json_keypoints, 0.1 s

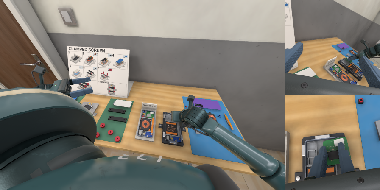R 477 60 44, 51 29 -81, 50 -87 0, 22. L 258 431 250, 87 -49 -7, -48 -86 17, 110. Base. Camera 99 46 512, 61 40 -68, 55 -84 0
{"right": {"points": [416.1, 25.0, 141.5, 466.3, 78.2, 44.1, 487.1, 42.0, 44.0]}, "left": {"points": [154.3, 489.8, 258.1, 227.6, 374.7, 260.6, 289.4, 486.9, 238.8]}, "base": [0.0, 0.0, 0.000]}

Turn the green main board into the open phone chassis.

{"right": {"points": [409.5, 47.4, 136.5, 465.1, 94.3, 39.1, 481.2, 58.8, 39.0]}, "left": {"points": [154.2, 489.7, 258.1, 227.5, 374.6, 260.6, 289.3, 486.9, 238.8]}, "base": [0.0, -0.1, 0.000]}
